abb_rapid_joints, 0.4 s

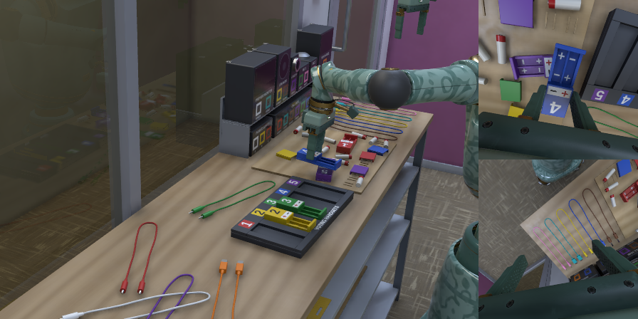R joints 140 38 -105 99 -99 117 -151, 480 -185 1109, 0 0 -100, 19 98 0, 110. L joints 122 76 -121 113 114 -93 75, 448 405 875, 4 5 -100, -16 99 5, 41. Torso joints 243. Base. Camera -379 1810 1555, 56 -73 -40, -78 -62 4
T_ROB_R: MoveAbsJ [140.0,38.4,-105.0,98.6,-98.7,116.9,-150.7], vmax, fine, tool0;
T_ROB_R: g_MoveTo 110.0;
T_ROB_L: MoveAbsJ [122.4,75.7,-120.7,113.5,114.4,-93.3,74.6], vmax, fine, tool0;
T_ROB_L: g_MoveTo 41.0;
Set_torso [243.5];
Set_base [0.0,0.0,0.0];

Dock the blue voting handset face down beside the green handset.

T_ROB_L: MoveAbsJ [123.1,94.3,-117.5,112.2,112.0,-100.9,59.8], vmax, fine, tool0;
T_ROB_L: g_MoveTo 33.0;
Set_base [0.0,0.1,0.0];
